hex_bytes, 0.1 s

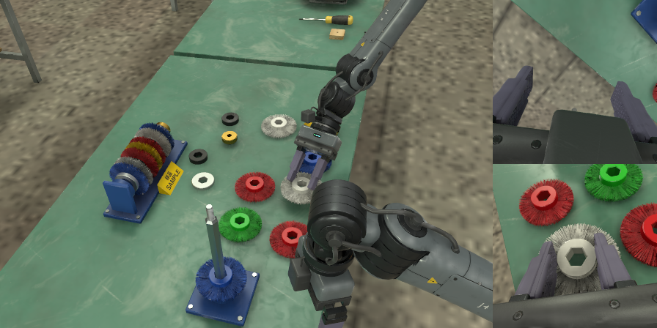R 81 792 803, -44 61 -66, -84 0 55, 44. L 61 661 391, -12 99 -3, -23 0 97, 94. Base. Camera 850, -4 67 74, 100 6 0

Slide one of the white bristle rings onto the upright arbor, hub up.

9168057FE7B97FD834A58800800800800800800000800800800
